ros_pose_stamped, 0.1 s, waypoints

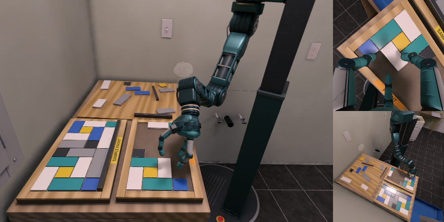R 86 546 90, 13 33 -93, 83 -55 -8, 67, tips 0 -42 152, 36 21 152, -36 21 153. Base. Camera -156 1027 565, 45 -75 -49, -84 -54 6
pose: {position: {x: 0.0861, y: 0.5462, z: 0.0896}, orientation: {x: -0.871, y: -0.457, z: -0.139, w: 0.117}}
gripper: {position: 0.0671}
thumb: {thumb_x: 0.0000, thumb_y: -0.0423, thumb_z: 0.1523}
index: {index_x: 0.0360, index_y: 0.0208, index_z: 0.1523}
middle: {middle_x: -0.0360, middle_y: 0.0208, middle_z: 0.1528}
base: {forward: 0.0000, left: 0.0000, turn_left: 0.000}

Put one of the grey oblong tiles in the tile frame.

pose: {position: {x: 0.1730, y: 0.4215, z: 0.0955}, orientation: {x: -0.924, y: -0.303, z: -0.148, w: 0.180}}
gripper: {position: 0.0676}
thumb: {thumb_x: 0.0000, thumb_y: -0.0425, thumb_z: 0.1523}
index: {index_x: 0.0362, index_y: 0.0212, index_z: 0.1524}
middle: {middle_x: -0.0364, middle_y: 0.0209, middle_z: 0.1528}
base: {forward: -0.0001, left: 0.0000, turn_left: 0.000}
